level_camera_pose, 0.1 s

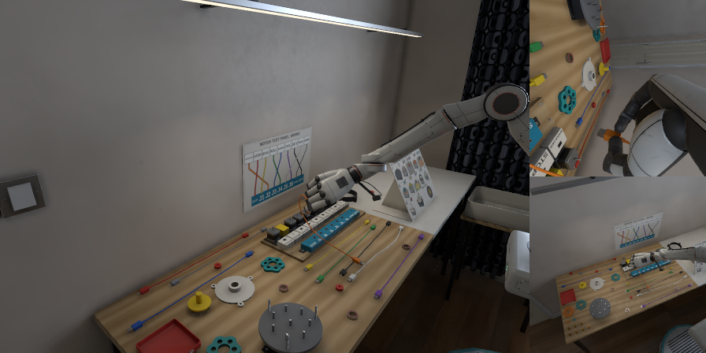R 162 524 1077, -67 65 36, -56 -12 -82, 2, tips 26 50 155, 26 81 158, 9 64 89, -14 61 80, -31 59 72. Base. Camera 717, 0 35 94, 100 -1 0
R541631519433565536444488418002t500500500i500500500m500500500r500500500l500500500 B500500500

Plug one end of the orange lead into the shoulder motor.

R536636521430557543445495417000t502514493i503488493l501500500
